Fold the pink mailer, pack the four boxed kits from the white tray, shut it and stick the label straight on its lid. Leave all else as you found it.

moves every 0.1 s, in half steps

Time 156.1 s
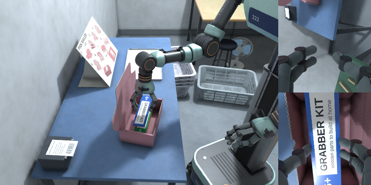C540 R506689445496599484403500525047t500469644i512533646m488533646e580632490 L585669380423564497564577503028t500523646i512478647m488478647e708631395

R501570506
R501548506
R503524503
R502506502
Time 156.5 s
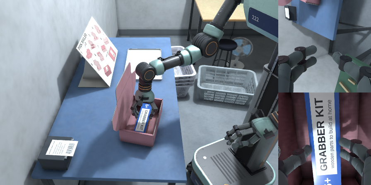C540 R506701446496599484403500525047t500469644i512533646m488533646e579632491 L585669380424564497564577503028t500523646i512478647m488478647e708631395

hold
hold
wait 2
R501498504
hold
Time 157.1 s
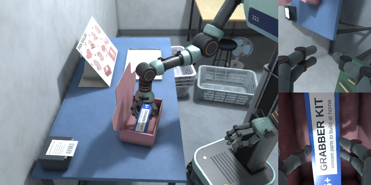C540 R506701446496599484403500525047t500469644i512533646m488533646e579632491 L585669380424564497564577503028t500523646i512478647m488478647e708631395

R501498504
hold
hold
hold
Rt500515496i500487497m500487497 L488526501518500490500
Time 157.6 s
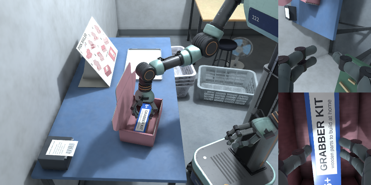C540 R506701446496599484403500525048t500469644i512533646m488533646e579632491 L585670380424565498565576504028t500523646i512478647m488478647e708631395

Rt500501500i500499500m500499500 L475554499536498479500
Rt500499500i500501500m500501500 L467560499544498476500
R500494500t500498500i500503500m500503500 L467554501544500478500
R502472502t500498500 L466542504547502479500
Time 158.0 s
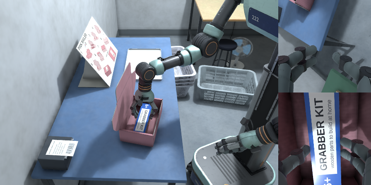C540 R506700446496599484403500525054t500465645i512536646m488536646e579632491 L578683380436574520576559527028t500523646i512478647m488478647e695637389

R503448503i500502500m500502500 L464532506547502479500
R502430502t500498500i500501500m500501500 L461516509549504481500
R506426501498498498500t500498500m500500501 L457502510550506485500
R531436499488492494500 L455492508550506487500
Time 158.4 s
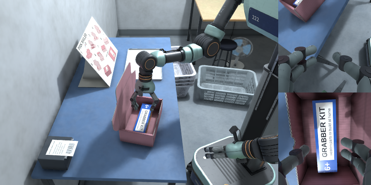C540 R507686446496598482403501524057t500464645i512537646m488537647e581633491 L569686383447569549584535542028t500523646i512478647m488478647e677641383

R557454497475484489500 L457482510548508487500
R568472503458474485500t500499501 L457464510547508491500
R566486512445468484500 L459448507546510496500
R556486520439470483500 L462446506541510499500
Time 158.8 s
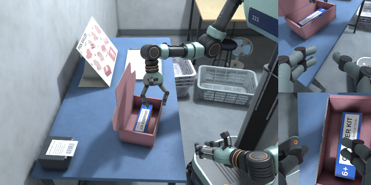C540 R521680446512587452401515502058t500462646i512537646m488537647e587639502 L560678384455549574588514545028t500523646i512478647m488478647e659641378

R551480525435470484500 L464446504537508500500
R544468533434474488500 L469446501533508501500
R540452540430478491500 L473440498533510503500
R533436548428484492500 L475436497532510505500
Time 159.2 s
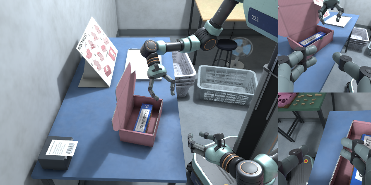C540 R531671452529554421404516475058t500462646i512537646m488537647e588641523 L553665385460528587591504541028t500523646i512478647m488478647e646637374

R527422555429488494500 L475436497530508507500
R520410563429492496500 L474430496532508507500
R512404569432498497500 L476428493532510507500
R506414564440502497500 L480434492528508508500
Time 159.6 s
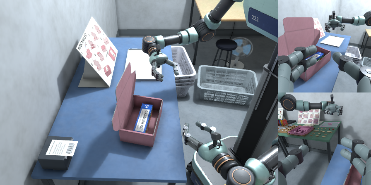C540 R535651465535510407406503466058t500462646i512537646m488537647e590638542 L547650383465504594594500535028t500523646i512478647m488478647e635633371

R503450538465502498500 L490462494515504505500
R501482512487502499500 L500488498
hold
hold
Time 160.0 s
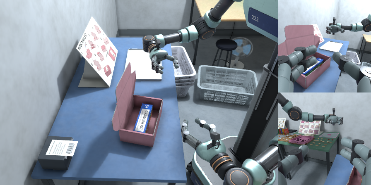C540 R535647468534500406406500466058t500462646i512537646m488537647e591637546 L546647383466500594594500534028t500523646i512478647m488478647e632631371

hold
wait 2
L502498502
L502498502
hold
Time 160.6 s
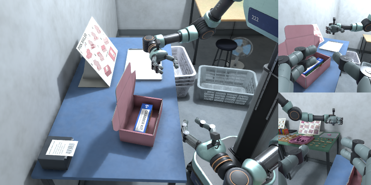C540 R534647468534500406406500466058t500462646i512537646m488537647e591637546 L546647383466500594594500534028t500523646i512478647m488478647e632631371

hold
B501501499
B505504491
B511510479
B518517466
